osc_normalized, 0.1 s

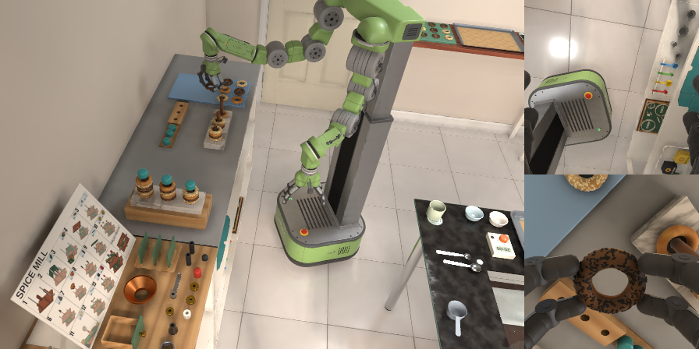R 591 -246 131, 1 0 -100, -47 89 -1, 41, tips 18 -30 131, 18 27 130, -18 28 130, -18 -29 130. L 350 457 62, 0 0 -100, 97 -23 0, 126, tips 18 74 147, 18 -74 147, -18 -74 147, -18 74 147. Base. Camera 878 1526 1311, -22 -68 -70, -97 25 7

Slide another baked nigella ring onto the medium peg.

[-0.005, 0.139, 0.005, 0.002, 0.001, 0.050, 0.58, 0.000, 0.000, 0.000, 0.000, 0.000, 0.000, 0.000, 0.000, 0.000, 0.000, 0.000, 0.000, 0.000, 0.000, 0.000, 0.000, 0.000, 0.000, -1.00, 0.000, 0.000, 0.000, 0.000, 0.000, 0.000, 0.000, 0.000, 0.000, 0.000, 0.000, 0.000, 0.000, 0.000, 0.000]
